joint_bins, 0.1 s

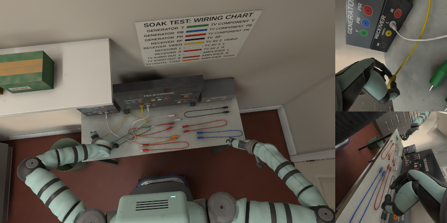R joints 88 126 -112 129 147 -27 -99, 349 -401 125, 39 -12 -91, 29 96 0, 8, tips 14 25 91, 15 54 92, 5 37 62. L joints 87 68 -108 122 70 -103 135, 446 318 30, -15 38 -91, -94 -35 0, 2, tips 14 -28 90, 16 -49 91, 6 -37 54. Torso joints 200. Base. Camera 224 -50 1218, 28 -4 -96, -12 -99 0

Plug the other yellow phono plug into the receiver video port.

128 128 128 128 128 128 128 26 128 128 128 128 128 128 128 128 128 127 131 129 130 119 135 120 0 128 128 128 128 128 128 128 128 128 128 128 128 128
